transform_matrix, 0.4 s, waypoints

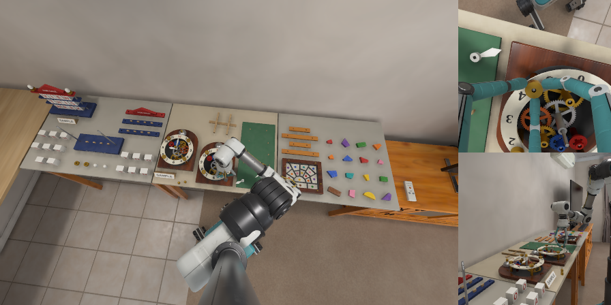R 301 -233 86, 0 0 -100, 88 48 0, 23, tips 0 -18 199, 14 10 200, -16 10 199. Base. Head -39 67. Camera 18 -44 1229, 30 -24 -92, -62 -78 0
matrix: -0.476 0.879 0.000 0.301 0.879 0.476 0.002 -0.233 0.002 0.001 -1.000 0.086; gripper: 0.023; thumb: 0.000 -0.018 0.199; index: 0.014 0.010 0.200; middle: -0.016 0.010 0.199
base: 0.000 0.000 0.000
head: -0.674 1.170

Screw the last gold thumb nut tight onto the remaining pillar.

matrix: -0.967 0.255 -0.002 0.301 0.255 0.967 0.001 -0.233 0.002 0.001 -1.000 0.086; gripper: 0.029; thumb: 0.000 -0.021 0.199; index: 0.019 0.011 0.200; middle: -0.018 0.011 0.200
